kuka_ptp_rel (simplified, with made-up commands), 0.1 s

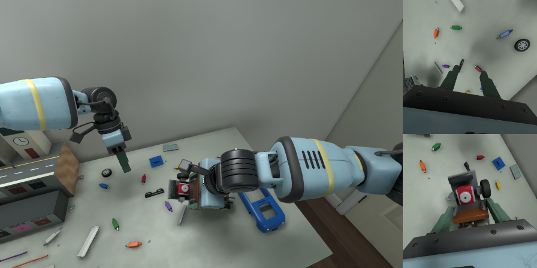R joints 98 27 -94 116 55 -58 1, 442 23 110, 29 46 -84, 95 0 33, 75. L joints 121 35 -120 76 -58 77 -30, 528 241 123, -27 -17 -95, 83 46 -32, 49. Torso joints 452. Base. Head 0 42. Camera 170 0 574, 74 0 -67, 0 -100 0

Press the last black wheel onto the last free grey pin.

R: PTP_REL {A1 -0.53, A2 0.01, A3 1.56, A4 -2.95, A5 6.69, A6 0.31, A7 -0.13}
R: GRIP(64.9)
L: PTP_REL {A1 0.14, A2 1.39, A3 -1.24, A4 -0.36, A5 -3.24, A6 -2.33, A7 -1.29}
